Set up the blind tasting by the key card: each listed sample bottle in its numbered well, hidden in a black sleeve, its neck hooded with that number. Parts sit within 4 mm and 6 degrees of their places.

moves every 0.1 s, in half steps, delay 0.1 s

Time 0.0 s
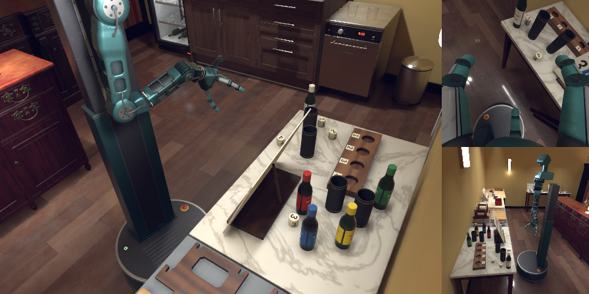C540 R497685558568572508496514401148t500416653i573542653m427542653e403657500

hold
B500500503
B500500509
B500500519
B500500530
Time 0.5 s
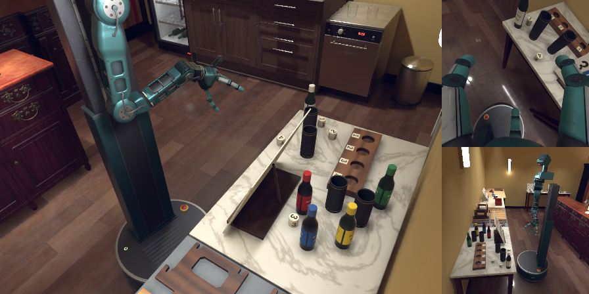C540 R497685560568572509498514401148t500416653i573542653m427542653e403657500

B500500539
R500500502 B500500548
B500500555
B500500563
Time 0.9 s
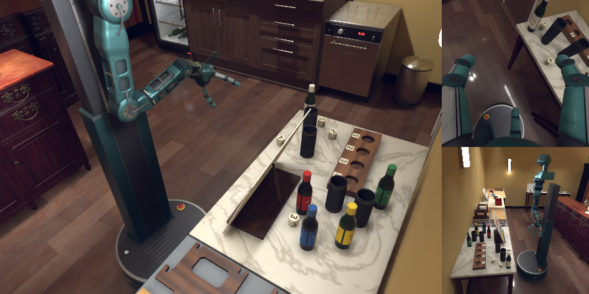C540 R492685571567572517509514401148t500416653i573542653m427542653e406657501

B500500569
R498500500 B500500574
B500500578
B500500582
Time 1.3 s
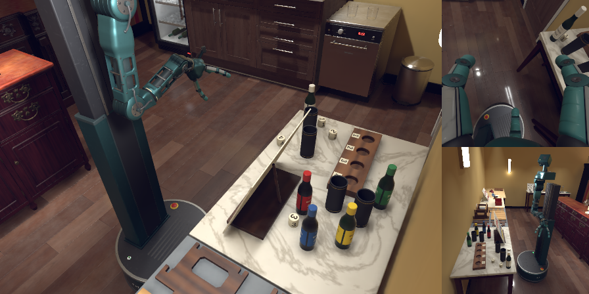C540 R480685589562573530529514405148t500416653i573542653m427542653e410657502

B500500584
R499500502 B500500584
B500500584
B500500583
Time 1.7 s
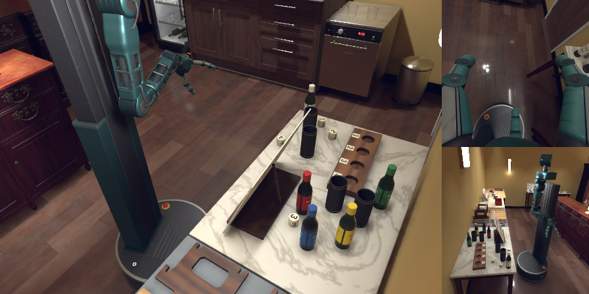C540 R461685606553572544551514415148t500416653i573542653m427542653e414657505

B500500580
B500500576
B500500571
R501500498 B500500565
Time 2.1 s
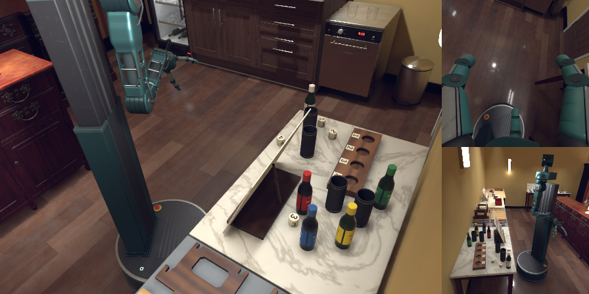C540 R440685618541572555569514429148t500416653i573542653m427542653e418657509

B500500558
B500500551
B500500542
B500500533
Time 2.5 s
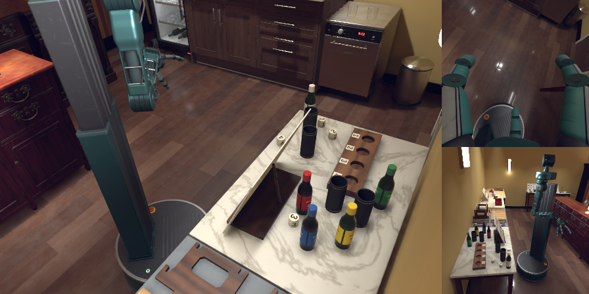C540 R424685623532572561580514441148t500416653i573542653m427542653e420657512

B500500523
R503500500 B500500513
B502500505
B508500500
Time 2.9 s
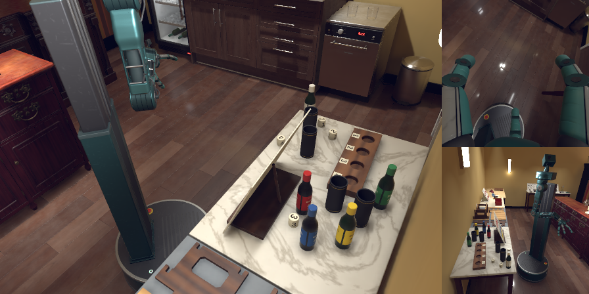C540 R418685624528572563583514446148t500416653i573542653m427542653e421657513

B519500499
B531500499
B542500500
B551500500
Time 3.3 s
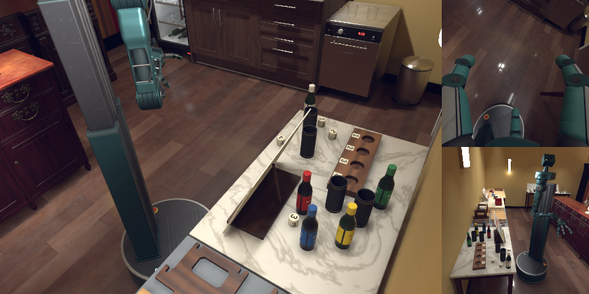C540 R427684625529572563583514446148t500416653i573542653m427542653e428657515

B559500501
B564500501
B567500501
B569500500
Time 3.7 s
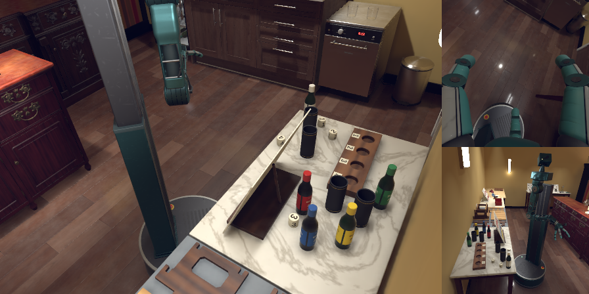C540 R452685630528572563583514446148t500416653i573542653m427542653e451657519

B568500500
B565500500
B561500500
B554500500
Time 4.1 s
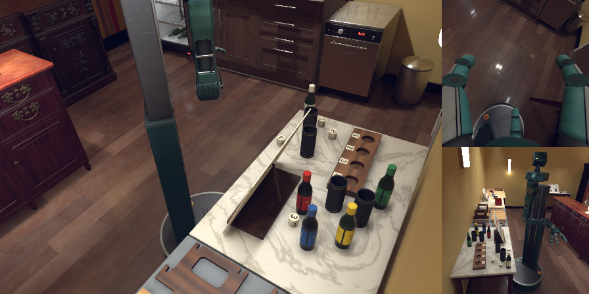C540 R480685635528573563583515446148t500416653i573542653m427542653e479657524

B545500500
B536500501
B525500501
B513500500
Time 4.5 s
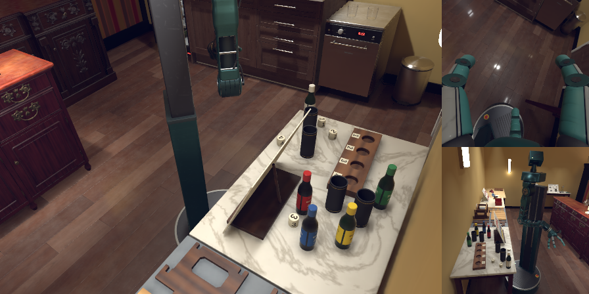C540 R498685639528573563583515447148t500416653i573542653m427542653e498657528

hold
hold
hold
hold
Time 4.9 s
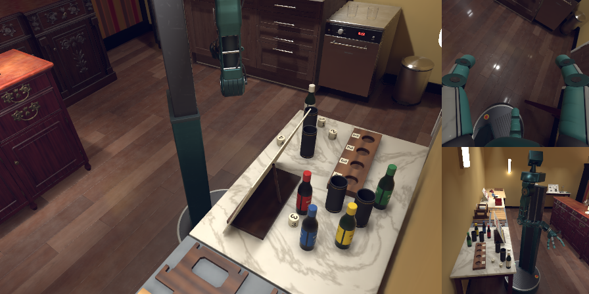C540 R499685639528572563583514447148t500416653i573542653m427542653e502657528

hold
hold
E492499
E470496
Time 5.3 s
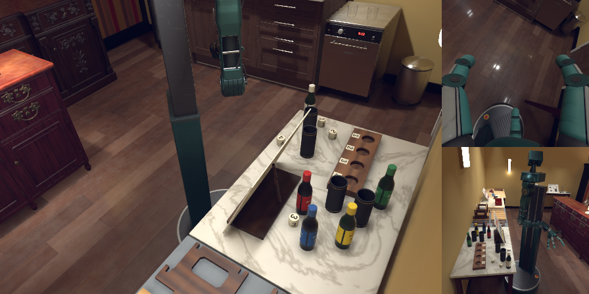C540 R499685639528573563583515447148t500416653i573542653m427542653e502657528

E438492
E404488
E376485
E357482
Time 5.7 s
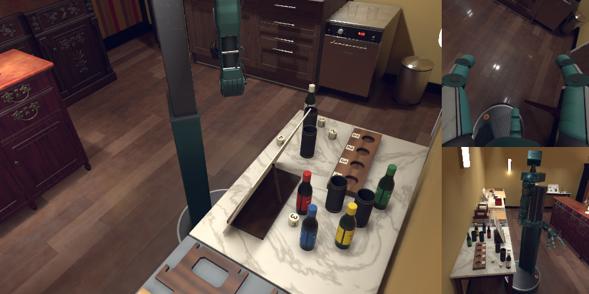C540 R499685639528572563583514447148t500416653i573542653m427542653e502657528

E350481
E356482
E373484
E401488
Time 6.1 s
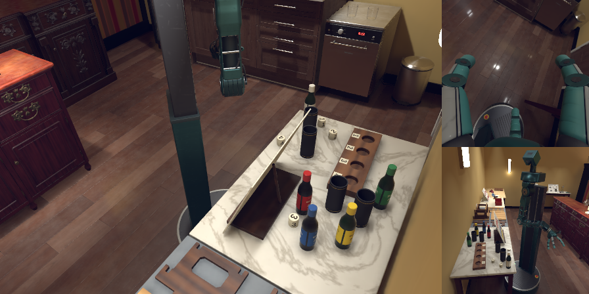C540 R499685639528572563583514447148t500416653i573542653m427542653e502657528

E437492
hold
hold
hold
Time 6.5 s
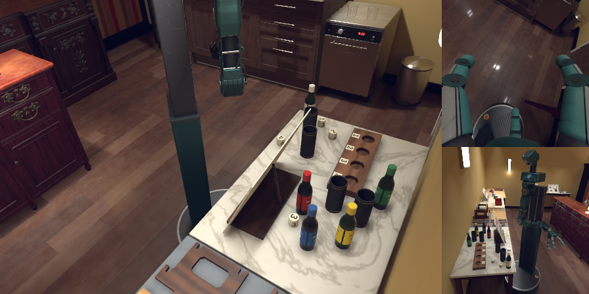C540 R499685639528572563583514447148t500416653i573542653m427542653e502657528

hold
hold
hold
R511492495498502501500t500502500i499499500m501499500
R523484487499506502500t500507500i494497500m506497500
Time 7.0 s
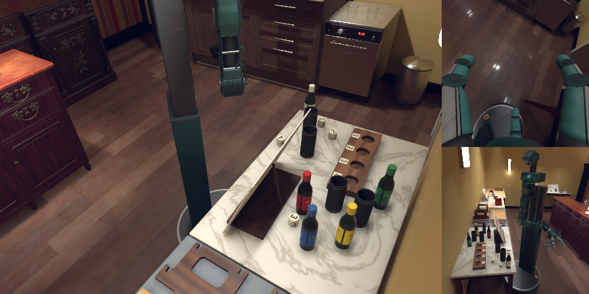C540 R499685639528573563583514446148t500416653i573542653m427542653e502657528

R543480475497510503500t500512500i490494500m510494500
R559478466495514506500t500511500i490494500m510494500
R575476459493518506500t500509500i491495500m509495500
R582476454493520506500t500505500i491495500m509495500
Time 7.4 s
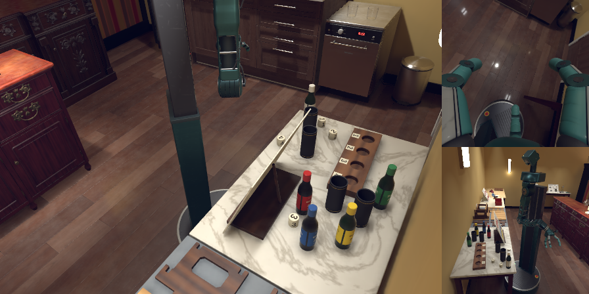C540 R509680633530575559578516440127t500428653i562536653m438536653e500657525

R588476453491522505500t500504500i491495500m509495500
R590476452491522505500t500505500i491495500m509495500
R592476452492524507500t500507500i491495500m509495500
R592476452492524507500t500508500i490494500m510494500
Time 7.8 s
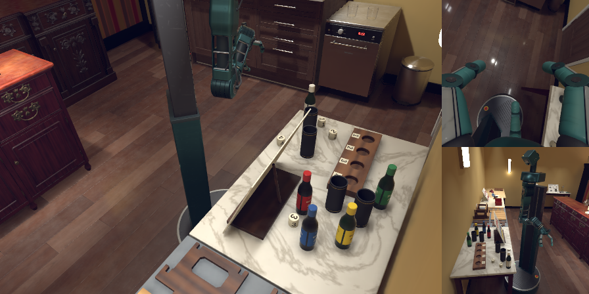C540 R527675622535580550568516428107t500435653i552530653m448530653e494656525

R589478455489524505500t500508500i490494500m510494500
R583482456489522505500t500508500i490494500m510494500
R575490457492522507500t500508500i490494500m510494500
R572498453493522506500t500508500i489494500m511494500
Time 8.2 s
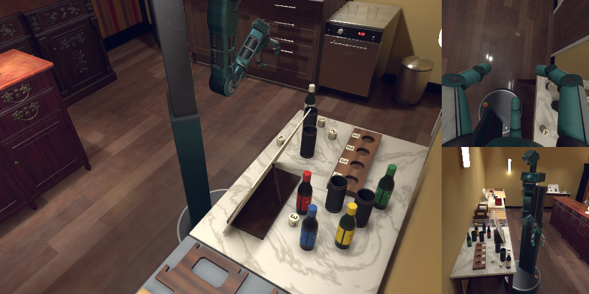C540 R545671612537584539554514417083t500445653i540523653m460523653e494657532

R574508447492522507500t500509500i490494500m510494500
R576514442492522507500t500512500i495497500m505497500
R579520437492522507500t500512500i496498500m504498500
R580522434492522509500t500512500
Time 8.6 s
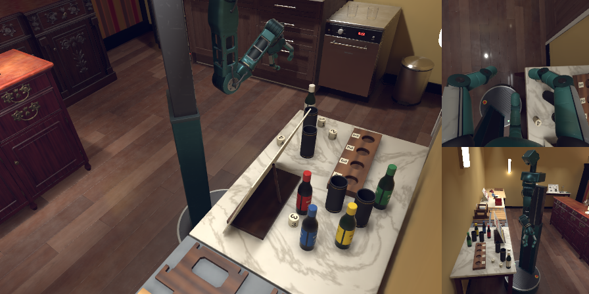C540 R560673601538588529540513409059t500457653i531518653m469518653e497658538

R580524434492522509500t500506498i490494497m510494497
R579526435492522509500t500502500i499500500m501500500
R575526438494522508500t500502500
R570524441496518507500
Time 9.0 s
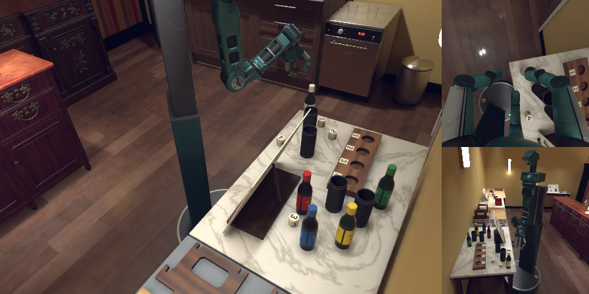C540 R577679586535592519525511404046t500465652i526515652m474515652e504658541

R558524451495514506500i502501500m498501500
R545522462497512503500
R525516478
R512508490498504501500
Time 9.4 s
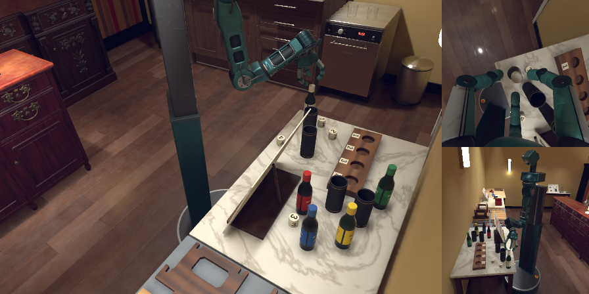C540 R588684577533593514515510402050t500467653i529516652m472516652e511657542

R502504499
hold
hold
R500500500
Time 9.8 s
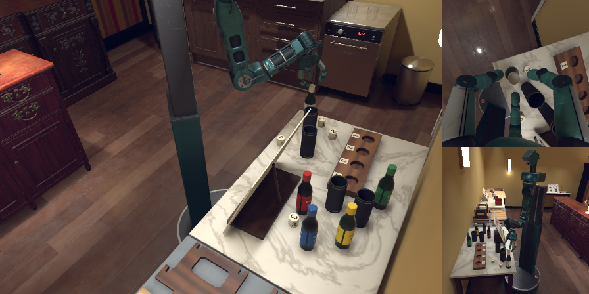C540 R589684576533593513514509401050t500467653i529517652m471517652e512657542

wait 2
R500512500
R501526502t500503500i498499500m502499500
R501536502t500505500i496498500m504498500
R500538500t500505500
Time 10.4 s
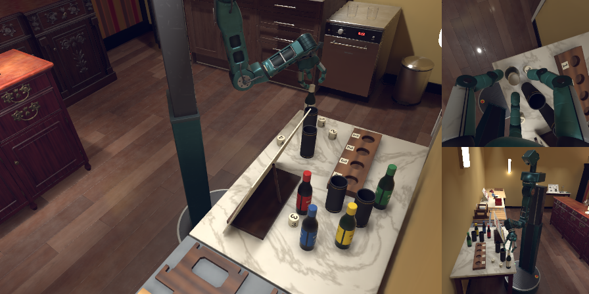C540 R589687576533594513514509401049t500467653i528516652m472516652e511657542

R500534500t500501500i498499500m502499500
R500528500t500506498i493496498m507496498
R500516500t500502500i499499500m501499500
Rt500506499i494496498m506496498
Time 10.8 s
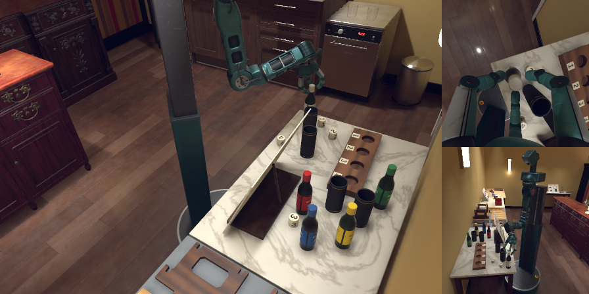C540 R589694577533594513514509401040t500472652i524514652m476514652e509657542

Rt500498501i502501501m498501501
Rt500501501i499500501m501500501
Rt500503501i498499501m502499501
hold
Rt500506500i496498500m504498500
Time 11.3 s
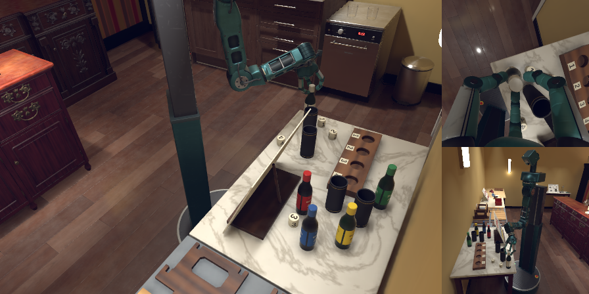C540 R589695576533593513514509401031t500477653i521512652m479512652e509657542

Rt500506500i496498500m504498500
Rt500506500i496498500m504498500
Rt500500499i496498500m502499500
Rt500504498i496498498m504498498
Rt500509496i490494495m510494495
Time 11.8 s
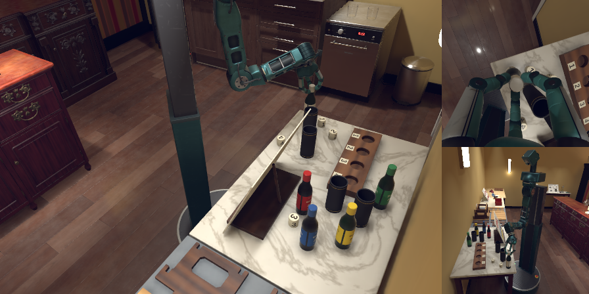C540 R589695576533593513514509401024t500481653i517510653m482510653e509657542

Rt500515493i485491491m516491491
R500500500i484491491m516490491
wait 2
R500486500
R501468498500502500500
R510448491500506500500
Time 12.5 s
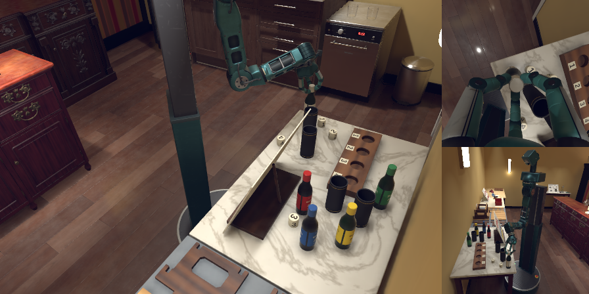C540 R589694576533594513514509401021t500483652i516509652m483510652e509657542

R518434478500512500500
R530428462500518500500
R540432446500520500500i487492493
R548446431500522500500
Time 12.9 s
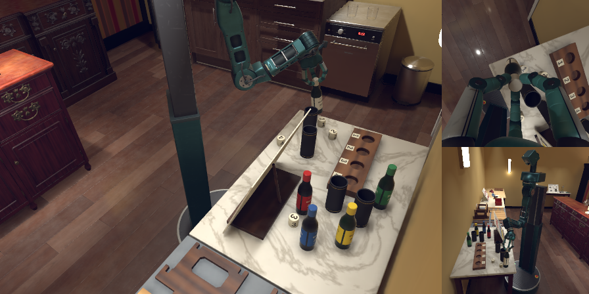C540 R592682572533594511506509401020t500483652i515509651m483510652e515657542

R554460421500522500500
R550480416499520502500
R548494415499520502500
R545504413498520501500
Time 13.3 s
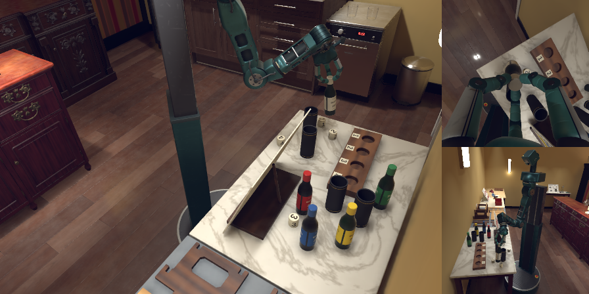C540 R603674556534594506491509401020t500483652i515509651m483510652e525654539

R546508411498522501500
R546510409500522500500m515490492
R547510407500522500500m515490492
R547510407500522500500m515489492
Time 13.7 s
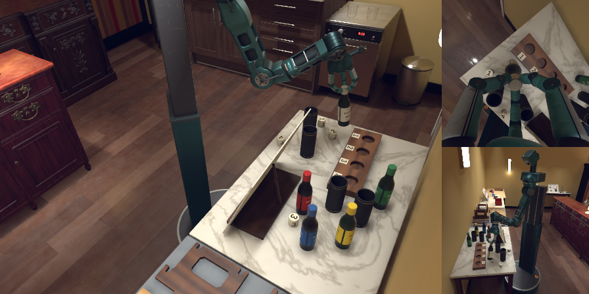C540 R613676537533595500476509403020t500483652i515509651m483510652e532652533

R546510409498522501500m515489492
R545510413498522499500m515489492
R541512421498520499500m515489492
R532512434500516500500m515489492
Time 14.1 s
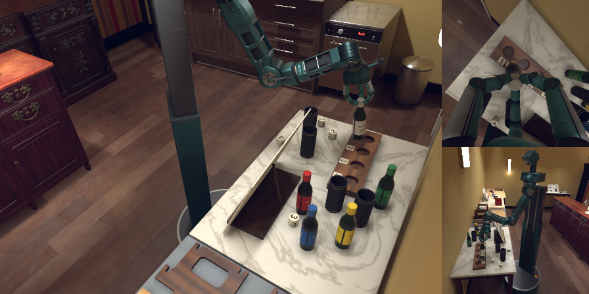C540 R622678518532595495461508408020t500483652i515509651m483510652e539648526

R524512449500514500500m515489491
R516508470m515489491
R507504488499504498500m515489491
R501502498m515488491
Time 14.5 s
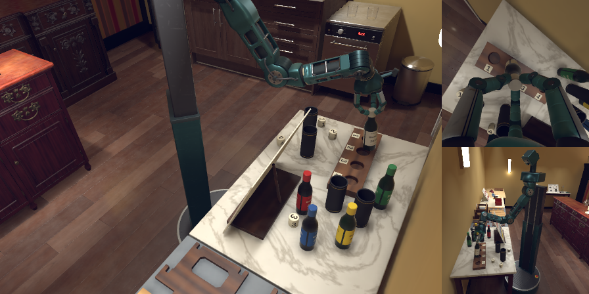C540 R628681506531595492452508413020t500483652i515509651m483510652e543644522

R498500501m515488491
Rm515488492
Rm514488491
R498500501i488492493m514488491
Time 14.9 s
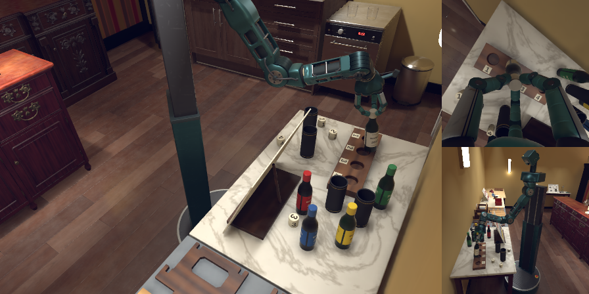C540 R628682506531595492451509413020t500483652i515509651m483510652e543644521

R498506501499500502500m514488491
R499514502500500506500m514488491
R499520502500500506500m514488491
R498520501m514488491
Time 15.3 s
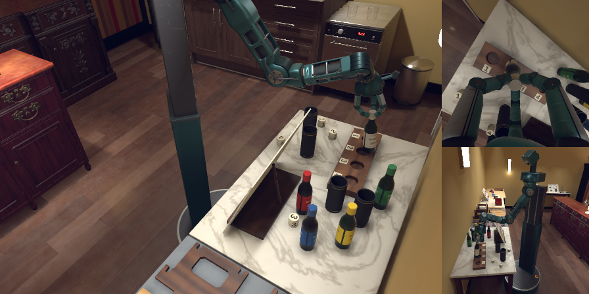C540 R628684506529595492451507413020t500483652i515509651m483510652e544644521

R498522501501500502500t499514494m514488492
R496528501t499513494m514488492
R498538501t499513494m513488492
R498544501i486492493
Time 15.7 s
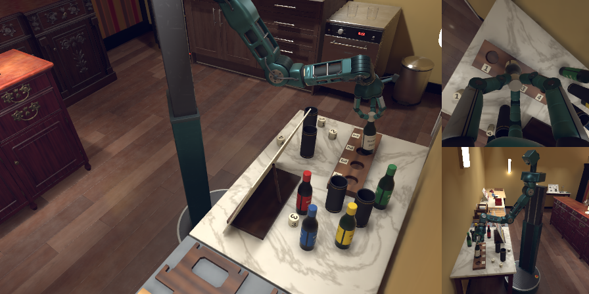C540 R628686506528596492451507413019t500483652i515509651m483510651e544643521

R502540499
hold
R500526500
hold
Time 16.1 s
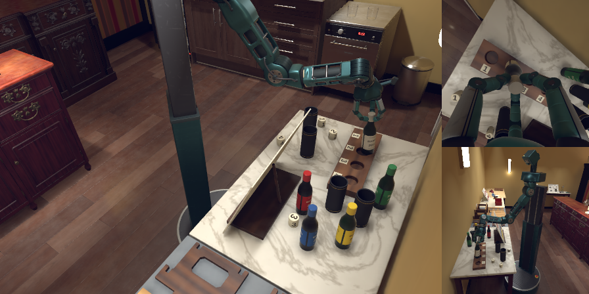C540 R628689506528596492451507413019t500482652i515509651m485509650e544644522

R498524501
R500512500
R500496500
R502484499
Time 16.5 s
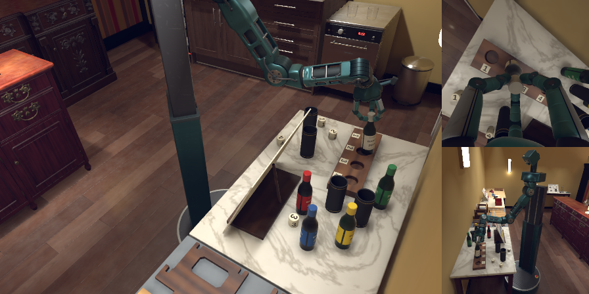C540 R628688506528596492451507413019t500482652i515509651m485509650e544644522

R500474500
R498474501
hold
hold
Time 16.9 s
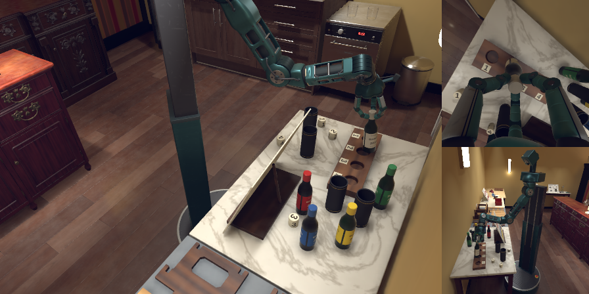C540 R628685506527596492451506413019t500482653i515509652m484509651e544644521

hold
hold
hold
R500498500501500502500
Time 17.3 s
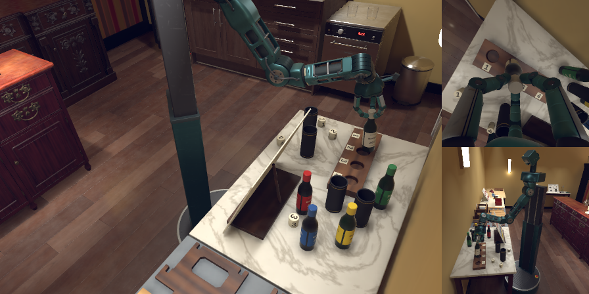C540 R628685506527596492451506413020t500482653i515509652m484509651e544643521

R500496500499500504500
R502496499500500508500
R504498499502500512500
R506498498500500515500
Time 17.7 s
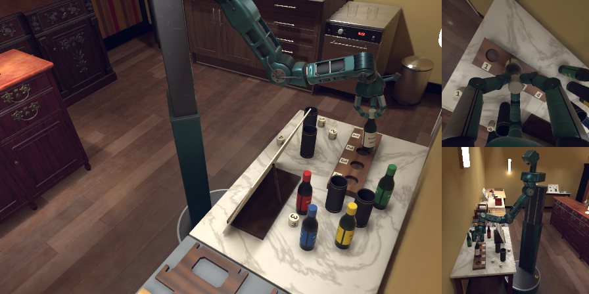C540 R628685506524597492451505413019t500482653i515509652m484509651e546642521

R506498500500500515500
R504498501501500510500i486492492m515491493
R500496500500500506500
R498496501499500504500
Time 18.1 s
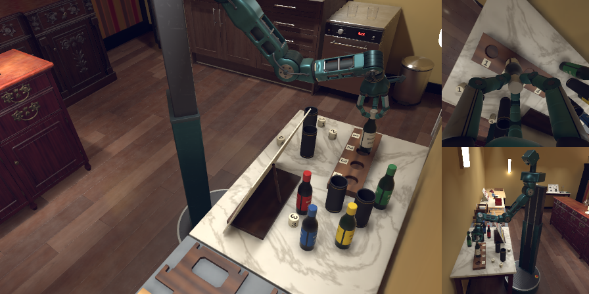C540 R629685506514599493451501413019t500482653i515509652m484509651e552638520

hold
hold
Rm515491491
R500500500
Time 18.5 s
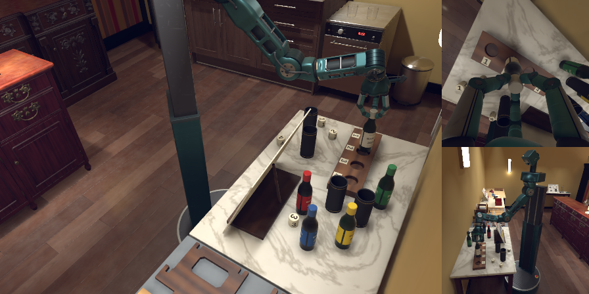C540 R629685506512599493451499413019t500482653i515509652m484509651e553637519

R498506501501500504500
R496514501502500506500
R498520501501500504500
R498526501
